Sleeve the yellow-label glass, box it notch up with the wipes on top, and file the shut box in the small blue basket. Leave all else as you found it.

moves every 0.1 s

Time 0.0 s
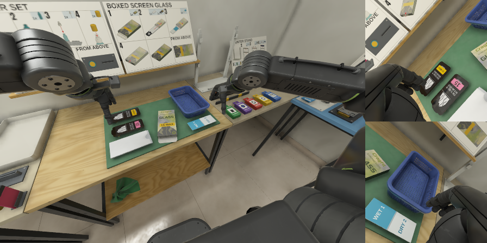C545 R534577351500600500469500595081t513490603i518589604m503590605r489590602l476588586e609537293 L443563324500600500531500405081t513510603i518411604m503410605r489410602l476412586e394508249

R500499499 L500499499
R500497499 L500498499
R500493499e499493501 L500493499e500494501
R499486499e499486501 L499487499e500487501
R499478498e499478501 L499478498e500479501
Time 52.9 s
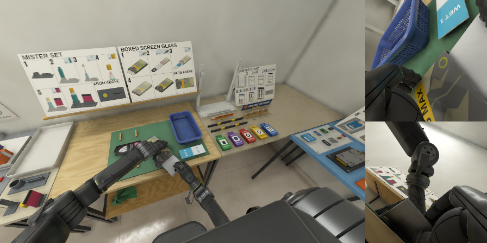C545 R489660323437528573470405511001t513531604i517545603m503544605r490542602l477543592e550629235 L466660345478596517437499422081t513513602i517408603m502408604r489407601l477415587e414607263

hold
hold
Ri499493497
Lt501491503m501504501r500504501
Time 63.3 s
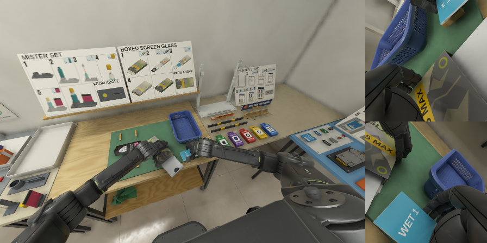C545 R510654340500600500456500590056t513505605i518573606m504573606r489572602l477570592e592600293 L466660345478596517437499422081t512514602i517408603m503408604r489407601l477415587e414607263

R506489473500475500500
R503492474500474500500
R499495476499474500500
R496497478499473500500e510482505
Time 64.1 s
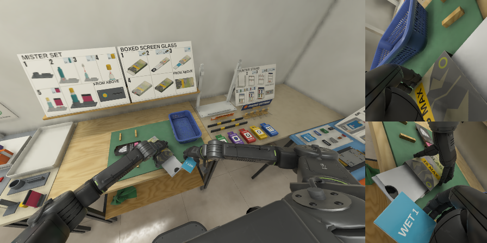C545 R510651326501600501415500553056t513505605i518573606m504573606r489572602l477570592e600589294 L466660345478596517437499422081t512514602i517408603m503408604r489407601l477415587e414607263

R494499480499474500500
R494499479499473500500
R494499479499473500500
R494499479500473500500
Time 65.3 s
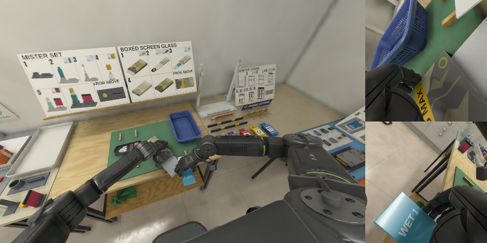C545 R504652312502600497404501472056t513505605i518573606m504573606r489572602l477570592e592586303 L466660345478596517437499422081t512514602i517408603m503408604r489407601l477415587e414607263

R488505500496474498500
R489505500496474498500
R489505500495474498500
R489504499496476498500
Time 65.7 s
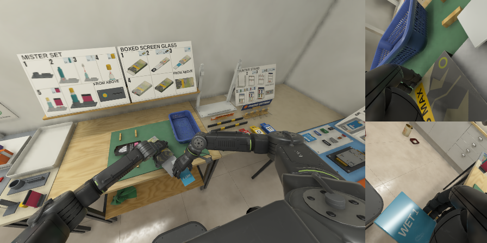C545 R500654312505600494416501446056t513505605i518573606m504573606r489572602l477570592e584589308 L466660345478596517437499422081t512514602i517408603m503408604r489407601l477415587e414607263

R491503499496480499500
R493503499498486499500
R496501499499491499500
hold
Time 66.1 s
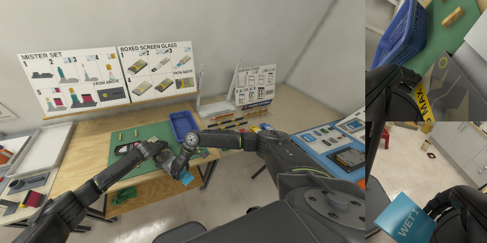C545 R498655312508599492427500432056t513505605i518573606m504573606r489572602l477570592e577591311 L466660345478596517437499422081t512514602i517408603m503408604r489407601l477415587e414607263

R499500499
R499500500500500500500
hold
hold
R499501502500499501500e497497503
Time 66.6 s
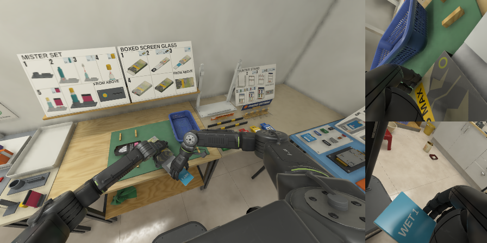C545 R498655312508599491428500431056t513505605i518573606m504573606r489572602l477570592e576591311 L466660345478596517437499422081t512514602i517408603m503408604r489407601l477415587e414607263

R497504505501498501500e494499503
R494506509501497502500
R492508512502496502500 Lt500490503i501503501m501504501
R489506513
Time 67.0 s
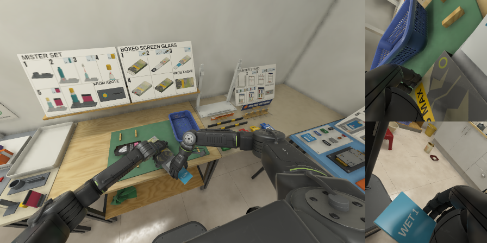C545 R496657314507599492430499429056t513505605i518573606m504573606r489572602l477570592e574591312 L466660345478596517437499422081t512514602i517408603m503408604r489407601l477415587e414607263

R488505513
R485502514
R484501515
R481501517
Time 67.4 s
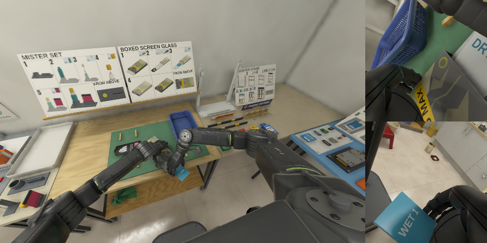C545 R493658318506600493431499428056t513505605i518573606m504573606r489572602l477570592e568593313 L466660345478596517437499422081t512514602i518408603m503408604r489407601l477415587e414607263

R480500519
R482500517
R485500514
R490500508 Lt502491503r500504501
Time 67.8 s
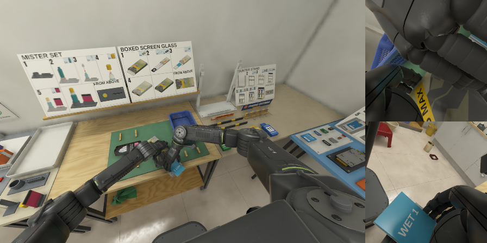C545 R487658324506600493431499428056t513505605i518573606m504573606r489572602l477570592e561593315 L466660345478596517437500422081t512514602i518408603m503408604r489407601l477415587e414607263

hold
R498499501
hold
hold
hold
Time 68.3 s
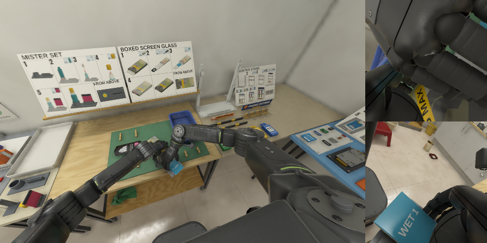C545 R485658325506600493431500428056t513505605i518573606m504573606r489572602l477570592e559593315 L466660345478596517437499422081t512514602i518408603m503409604r489408601l477415587e414607263

Rt500501500 Lt501495502i500501501m500502501r500501501
Rt499500500i500499500m500499500r500500501 Lt499500500i500501500m500501500r500501500
Rt500499500i500501500m500501500r500501500l500501500 Lt500501499i500499499m500499499r500499499l500499500
Rt500498500i500502500m500502500r500502500l500502500 Lt500502499i500498499m500498499r500498499l500498499
Rt500498500i500503500m500503500r500503499 Lt501502499i500495497m500497498r500497498l500498499
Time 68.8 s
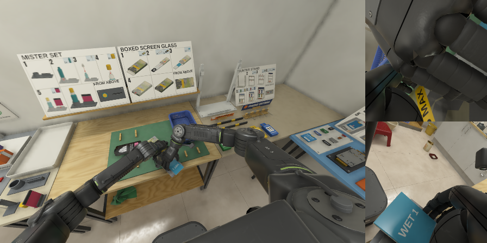C545 R485658325506600493431500428058t513503605i518574606m504574606r489573603l477571592e559593315 L466660345479596517437500422081t512517601i517406602m503408603r489407600l477414587e414607262

Rt500497500i500504500m500504500r500504500l500504500 L499501498500499500500t500502499i501497498m500496498r500496498l500497498
Rt500498500m500504500r500505500l500508498 Lt500504497i501494496m500496497r500496497l500494496
Lt500502498i501494495m500496498r500497498
Rt500499500i500501500 L500500499i500493494l500494496
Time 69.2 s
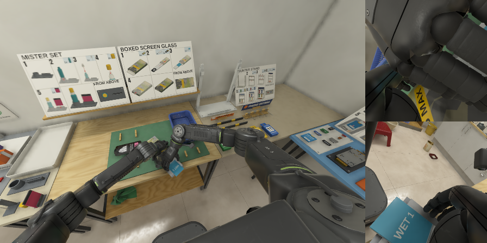C545 R485658325506600493431500428064t513501605i518577606m504578606r489578603l477577591e559593315 L466660345478596517438500422081t512520599i518403601m503404601r489403598l477411585e414607262

Ri500501500 Lt500499500i500496496
Rl500501500 Li500502500l500497498
Li500504503l499497497
R500496499 L500499500500501499500
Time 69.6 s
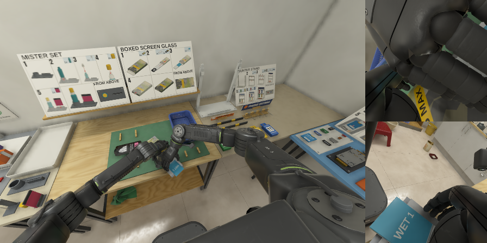C545 R485658325506600493431500428066t513500605i518578606m504578606r489579603l476580590e559593315 L466661345478596517438500422081t512519599i518400598m503402600r489402597l477406582e414607262

R500490499 L499499500499501498500
R500485500 L496499502497502496500l500497498
R500484499 L492499505493504493500l500498498
R500486499 L489498508490505489500l500497498
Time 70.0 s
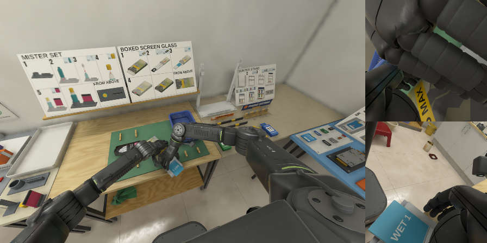C545 R486655325506600494431500428066t513500605i518578606m504578606r489579603l476580590e560592316 L466661345482597514436500423081t512519599i518402599m503402600r489402597l477405581e414606263

L486498510488506487500l500499499
L487497510489506487500
L489497509491505488500
L492497506494503491500
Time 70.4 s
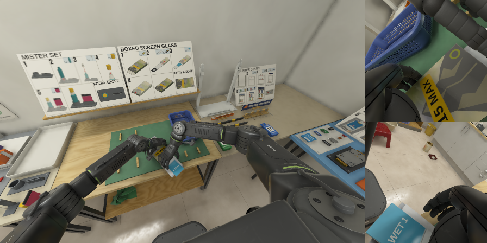C545 R486653325506600493431500428066t513500605i518578606m504578606r489579603l476580590e561591316 L462661348495600503431499427081t512519599i518402599m503402600r489402597l477406581e413602267

L496498503496502495500
hold
Ll499498498
hold
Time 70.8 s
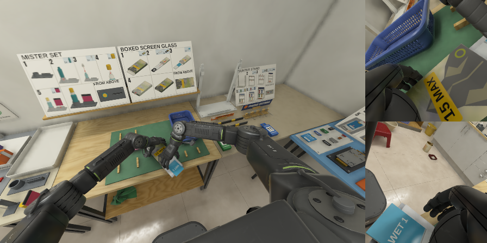C545 R486653325506600493431500428066t513500605i518578606m504578606r489579603l476580590e561591316 L461660349500600500430500429081t512519599i518402599m503402600r489402597l477406581e413601268

hold
R501499498500502503500 Lt500498501i500504502m500503502r501501501l500507505
R503498497499505506500 Lt500492505i500509505m500508505r501507505l500509506
R506497496498510510500 L500499499t500489506i500512506m500512505r500511505
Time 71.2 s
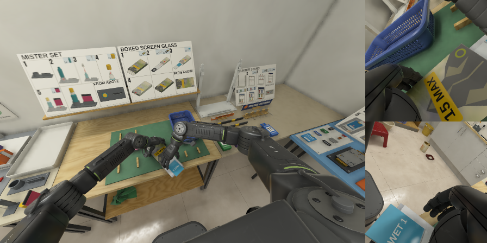C545 R486653325504600493430498429066t513500605i518578606m504578606r489579603l476580590e563591315 L461660349500600500430500429081t512517600i518405601m503404602r490403598l477411585e413601268

R509497495497514514500e532505488 Li500506503m500506503r500511504
R510496494496517516500 Lt501499500i500500499m500505501r500505501
R511497493496518517500 Lt501492503i500504502m500500499r500501500
R511496493496518518500 Lt501487504i500506502m500501500r500501500
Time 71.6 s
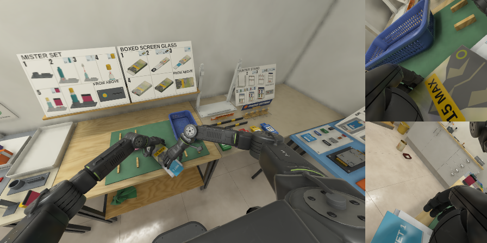C545 R488652323485598490420482443066t513500605i518578606m504578606r489579603l476580590e573593311 L461660349500600500430500429081t513515601i518408603m503410605r489411602l477415587e413601268

R511496493496518518500 Lt500486504
R511496493496518518500 Lt500487504r500502501
R511497493496518518500 Lm500502500r500503501
R511497493496518518500
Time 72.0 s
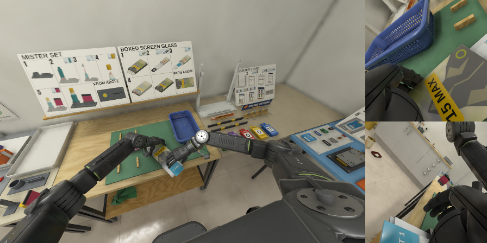C545 R490650322465593491416464460066t513500605i518578606m504578606r489579603l477580590e584596303 L461660349500600499430499429081t512514602i518408603m503410605r489410602l477415587e413601268

R511497493496518518500
R510497493496518518500
R510498492496518518500
R510498492495518518500
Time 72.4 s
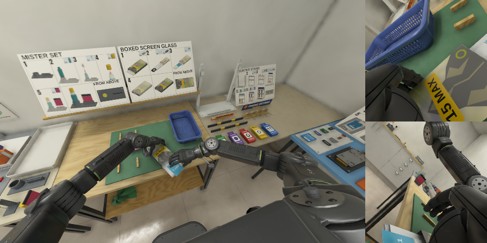C545 R493649320448585495418449476066t513500605i518578606m504578606r489579603l477580590e592599293 L461660349500600499430499429081t512514602i518409603m503410605r489410602l477415587e413601268

R510498492495519518500
R510498492496519518500 Lt499489503m500502501r501502501
R509498491496518518500
R509499492496518517500
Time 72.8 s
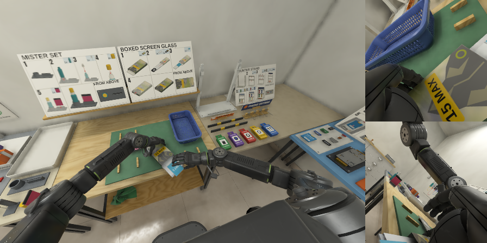C545 R495648318431573503427431496066t513500605i518578606m504578606r489579603l477580590e597605280 L461660349500600499430499429081t512514602i518409603m503410605r490410602l477415587e413601269

R509501492496517516500e496527445
R507507494497514513500e488528449
R505513496498511510500e483527457
R502516498e482522471
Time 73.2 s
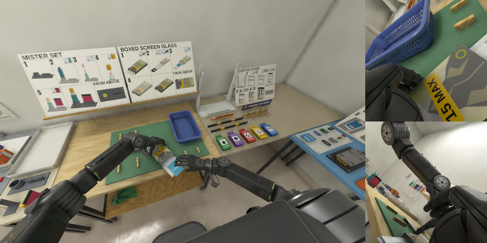C545 R497650317423563511438422509066t513500605i518578606m504578606r489579603l477580590e595613265 L461660350500600500430499429081t512514602i518409603m503410605r490410602l477415587e413601269

R500515499e484516482
R499511499
hold
hold
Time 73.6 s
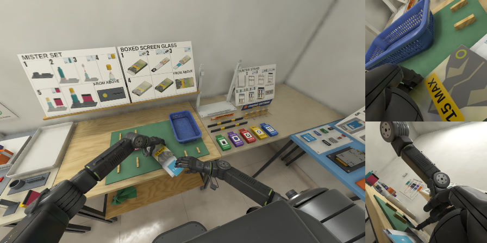C545 R497653317422562513439421510066t513500605i518578606m504578606r489579603l477580590e591617261 L461660350500600500430499429081t512514602i518409603m503410605r490410602l477415587e413601269

hold
Lt500489503r499501500
hold
R499499500
R495499504
R489499510 Lr500502501
R480499518
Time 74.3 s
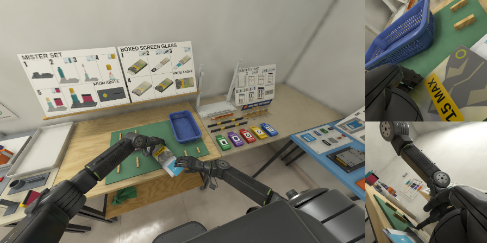C545 R496653318422562513439421510066t513500605i518578606m504578606r489579603l477580590e590617261 L461660350500600500430499429081t512513602i518408603m503410605r489410602l477415587e413601269

R473499526
R469499529500499500500
R467499530
R469498528e472505530
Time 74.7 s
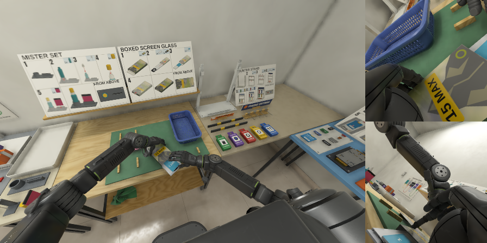C545 R487653326422561512439421510066t514500605i518578606m504578606r489579603l477580590e582620269 L461660350500600500430499429081t512513602i518408603m503410605r489410602l477415587e413601269

R472499526e475503527
R477499521
R481500518t499499500
R485500514t498498499
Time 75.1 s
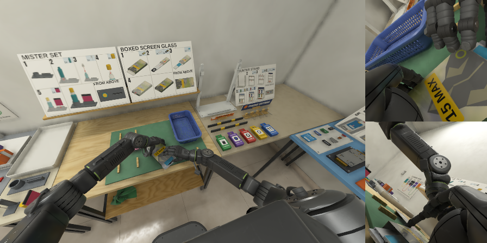C545 R480653334422562512439421510064t514502605i518578606m504578606r489579603l477580590e575621276 L461660350500600500430499429081t512513602i518408603m503410605r489410602l477415587e413601269

R488500511
R490500508
R492500506
R497500502t499497500
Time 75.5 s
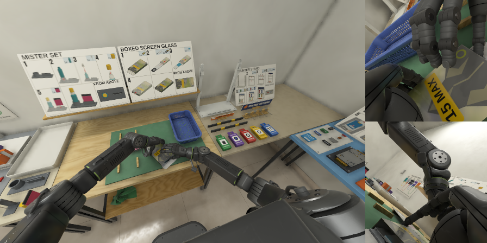C545 R476653337422562512439421510064t512502604i518578606m504578606r489579603l477580590e571621279 L461660350500600500430499429081t512513602i518408603m503410605r489410602l477415587e413601269

R502499498
R509498490t499496500
R516497484
R520497480
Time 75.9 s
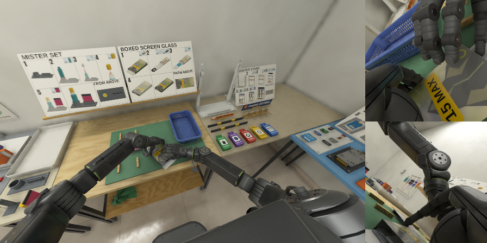C545 R478653335422562512439421510067t511499605i518578606m504578606r489579603l477580590e573621277 L461660349500600500430500429081t512513602i518408603m503410605r489410602l477415587e413601268

R519497481t501500500
R513498486t501502500
hold
hold
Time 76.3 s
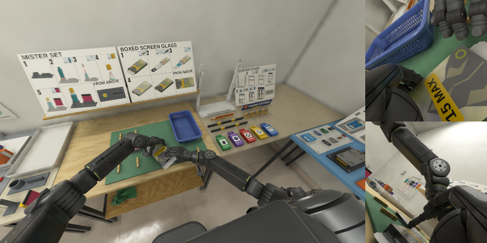C545 R483652331422562512439421510067t512499604i518578606m504578606r489579603l477580590e578621273 L461660350500600500430499429081t512513602i518408603m503410605r489410602l477415587e413601269

R501499498
hold
hold
R505499495t500503500i500498500m500498500r500498500l500498501
R510500489t500508500i500493500m500492500r500493500l500492502e511496494
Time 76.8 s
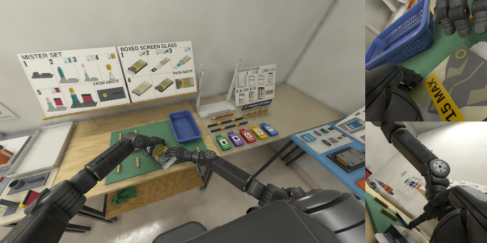C545 R483652330422562512439421510065t512501604i518578606m504578606r489579603l477580590e579621273 L461660349500600500430499429081t512513602i518408603m503410605r489410602l477415587e413601268

R520500479500501500500t500502500i500501500m500499500r500494500l500493502
R527500471500502500500t501509500i500496500m500498499r500494500 Lt499490503i499506502r501501500
R529502465500506501500t500501500i500499500m500498500r500499500l500498500 L501500497
R525504463501511501500t500504500i500493500m500495500r500495500l500497500 L503500495
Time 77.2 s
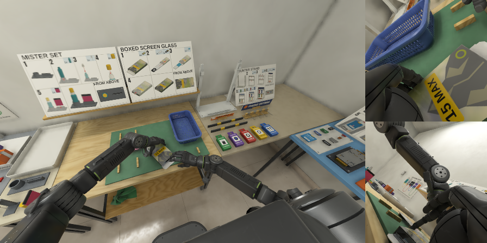C545 R490652323423562514439421511054t513508605i518574606m504574605r489572603l477572592e586619265 L461660349500600500430499429081t512514602i517408603m503410605r490410602l477415587e413601268

R518506464501517502500t500503500i500496500m500495500 L506500490
R512508466501522502500m500495500 L510500485500501499500
R508509468501525502500m500499500 L513500480500502499500t502490503i501506502r500499500
R507510469501526502500t501514498i500493499m500496499 L515500477e492504491
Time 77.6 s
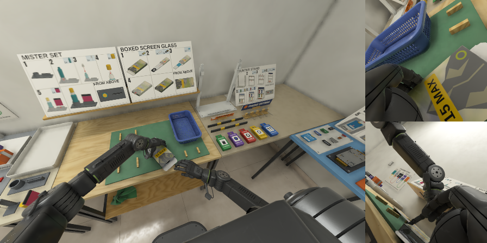C545 R495654314425560527443420520047t513510605i518570606m504569605r489568603l477570592e586620245 L463660347500600500430500429081t510513602i517408603m503409605r490409602l477415587e412602267

R506510472501525502500t500501500i500498500m500499500 L516500475500503500500e492504490
R504511476501523502500t500506500i500497500m500497500 L517500474t503490503i500506502m500503500r500502501e493504490
R500512484501518501500t499494500i500502500m500501500 L517500474500503500500
R497512493501512501500 L517500475
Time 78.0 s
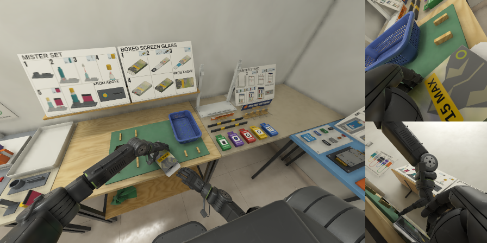C545 R497658306434558548453418534038t513516604i518567605m504567605r489568603l477570592e575621224 L468660339500600500428500431081t511513602i518409603m503410605r490409602l477415587e410603264

R495510499500507500500t500495500i500501500 L517500476500502500500
R495507503 L516500477500502500500
R496505503 L513500481
R498502501 L509500485500501499500
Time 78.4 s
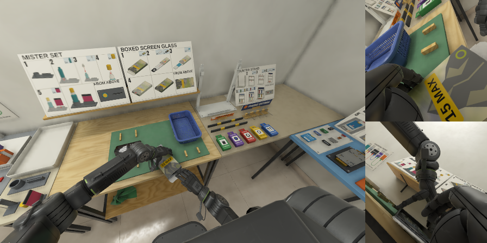C545 R496661307437558552455418537044t513511604i518568605m504568605r489568603l477570592e569622221 L473660332499600500426499432081t512513602i518409603m503410605r490409602l477415587e409605261

L506500491
L503500495
hold
hold
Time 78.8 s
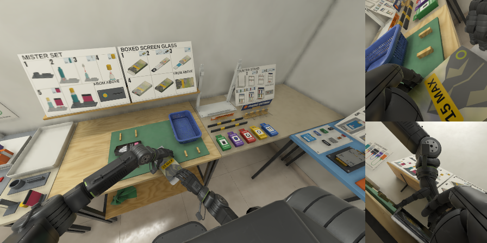C545 R495661307437558552455418537044t513511604i518568605m504568605r489568603l477570592e569622221 L475660330500600500426500433081t512513602i518409603m503410605r490409602l477415587e409605260

R494498505501501500500
R489495509
R489489510
R492483507500501500500
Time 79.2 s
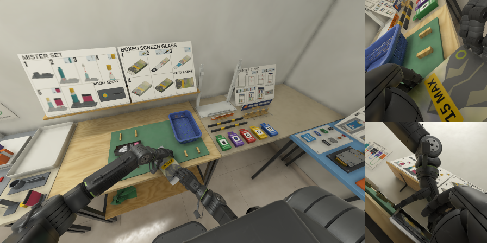C545 R493660309437557552456418536044t513511604i518568605m504568605r489568603l477570592e568623223 L475660330500600500426500433081t512513602i518408603m503410605r490409602l477415587e409605260

R494479506
R493478506
R492480508
R491483509
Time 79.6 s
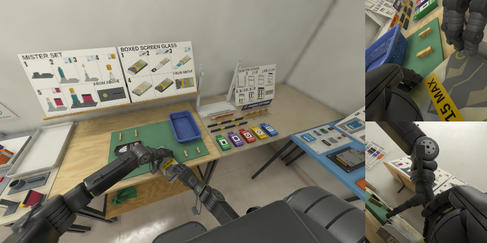C545 R491654311438558553456418537045t513511604i518568605m504568605r489568603l477570592e569623224 L475660330500600500426500433081t512513602i518409603m503410605r490409602l477415587e409605260

R491487510
R491490510
R494493506
R496495503
